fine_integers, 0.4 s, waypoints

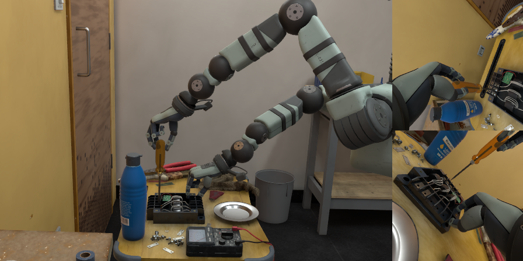R 523 265 31, 22 22 -95, 64 70 31, 7, tips 13 25 104, 13 51 106, 6 38 53, -9 36 46. L 546 378 208, -3 18 -98, -94 -33 -3, 16, tips 13 -25 104, 19 -51 105, 4 -55 105, -9 -36 47. Camera -260 1230 566, 61 -75 -26, -77 -63 3
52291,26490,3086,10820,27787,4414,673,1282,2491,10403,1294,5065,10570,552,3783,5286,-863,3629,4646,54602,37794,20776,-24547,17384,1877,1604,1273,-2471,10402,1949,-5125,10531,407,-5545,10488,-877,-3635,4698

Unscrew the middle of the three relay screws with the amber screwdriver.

52400,26503,2807,10850,27838,4365,0,1538,4494,9706,1779,2626,9495,549,3784,5274,-861,3633,4638,54077,38327,20722,-14497,25970,594,211,1258,-4252,9809,1959,-4814,10388,460,-4244,9873,-874,-3546,4692
